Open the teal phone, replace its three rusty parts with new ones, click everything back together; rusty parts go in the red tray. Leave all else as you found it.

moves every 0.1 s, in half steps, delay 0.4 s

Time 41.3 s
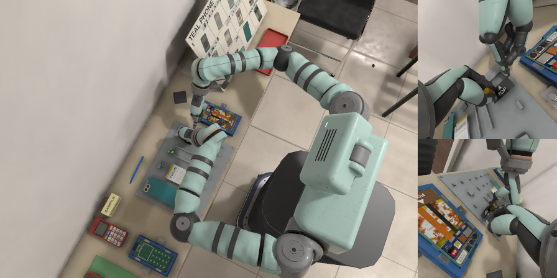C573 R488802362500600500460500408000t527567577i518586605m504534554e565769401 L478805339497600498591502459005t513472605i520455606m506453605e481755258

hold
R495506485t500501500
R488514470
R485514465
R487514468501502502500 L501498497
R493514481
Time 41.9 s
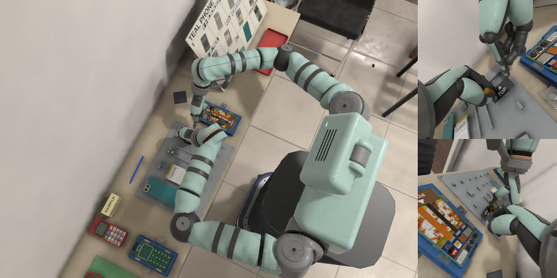C573 R488802361500600500460500408000t527567577i518586605m504534554e565769401 L478805339497600498591502459005t513472605i520455606m506453605e481755258

R500512496
R503512501
R504516503
R504524503
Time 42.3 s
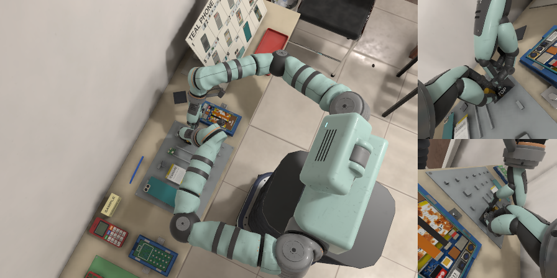C573 R484806355500600500459500409000t527567577i518586605m504534554e561771398 L478805339497600498591502459005t513472605i520455606m506453605e481755258

R502528504
R502528504
hold
hold
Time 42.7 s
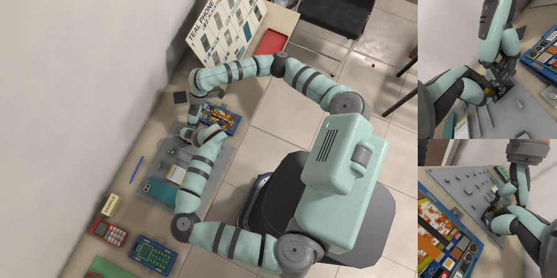C573 R485808355498600498459498409000t527568577i518589604m504534554e562773397 L479805339497600498591502459005t513471604i520455606m506453605e481755258

hold
L500494500t502479491i497513493m499511494
R501522497 L500490500
L500484500
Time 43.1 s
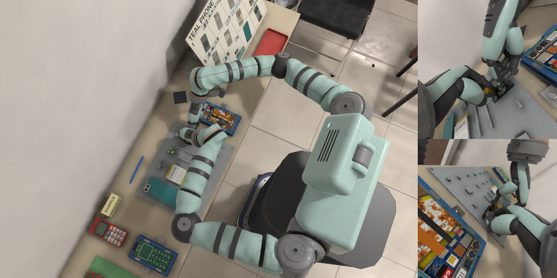C573 R485809356497600496459495409000t527568577i518592603m504534554e563774397 L479805339497600498591502459005t513471604i520455606m506452606e481755258

L501476502t502479491i495510495m498512494
L503470501
L502470499
L499484498t502487495i497506497m501511494
hold
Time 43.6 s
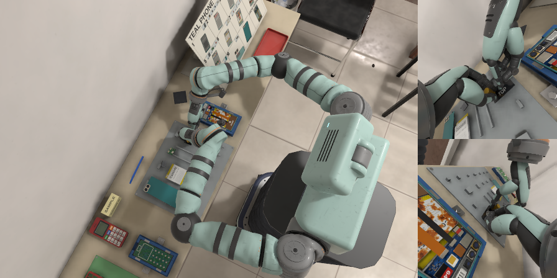C573 R485809356497600495459495409000t527568577i518592603m504534554e563775397 L479805339497600497591502459003t513471604i522458604m506452606e481755258

hold
hold
hold
Lt503484494
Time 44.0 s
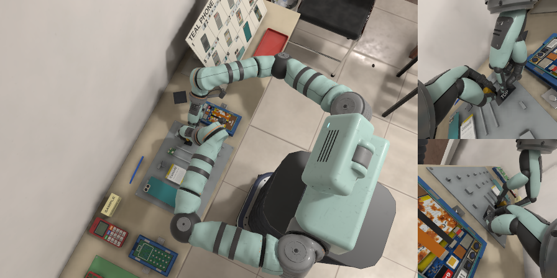C573 R485809356497600496459495409000t527568577i517595601m504534554e563775397 L479800339497600498591502459002t512470604i520457604m504452606e481752258

hold
L497500499m499512494
Lt504483493m499513493
Li497507497
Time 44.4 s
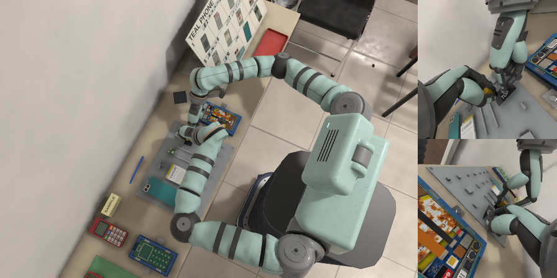C573 R485809356497600496459495409000t527568577i517595601m504534554e563775397 L479800339497600498591502459004t512471604i520457604m506451606e481752258

Lt504482493m498512494
hold
R502504499t499500499i501495502 Lt504485495i499505499
R503478501511502495500 Lt504486495m500513493
